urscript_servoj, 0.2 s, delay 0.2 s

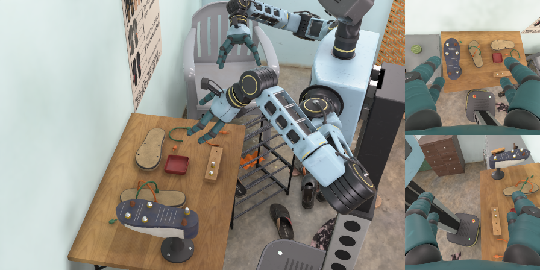R joints 48 51 -35 108 -56 88 -135, 389 -102 418, -30 80 -51, 95 24 -19, 112, tips 19 -66 131, 19 66 131, -19 66 131, -19 -66 131. L joints 83 120 -40 140 -68 76 -53, 344 350 520, 64 -6 -76, 8 -98 15, 92, tips 19 54 131, 19 -54 131, -19 -54 131, -19 54 131. Torso joints 867. Base. Camera -13 1266 1341, 27 -70 -66, -93 -37 0
servoj([0.8389, 0.8832, -0.6061, 1.8803, -0.9713, 1.5341, -2.3636]) # right
rq_move(0) # right
set_thumb([0.019, -0.066, 0.131]) # right
set_index([0.019, 0.066, 0.131]) # right
set_middle([-0.019, 0.066, 0.131]) # right
set_ring([-0.019, -0.066, 0.131]) # right
servoj([1.4409, 2.0861, -0.6946, 2.4481, -1.1855, 1.3257, -0.9226]) # left
rq_move(45) # left
set_thumb([0.019, 0.054, 0.131]) # left
set_index([0.019, -0.054, 0.131]) # left
set_middle([-0.019, -0.054, 0.131]) # left
set_ring([-0.019, 0.054, 0.131]) # left
set_torso([0.867])
set_base([0.000, 0.000, 0.0000])

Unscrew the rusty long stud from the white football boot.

servoj([0.8381, 0.8849, -0.6049, 1.8839, -0.9702, 1.5332, -2.3623]) # right
servoj([1.2333, 1.9723, -0.7595, 2.4028, -1.3347, 1.5264, -1.4503]) # left
rq_move(118) # left
set_thumb([0.019, 0.036, 0.131]) # left
set_index([0.019, -0.037, 0.131]) # left
set_middle([-0.019, -0.037, 0.131]) # left
set_ring([-0.019, 0.037, 0.131]) # left
set_base([0.000, 0.000, -0.0001])
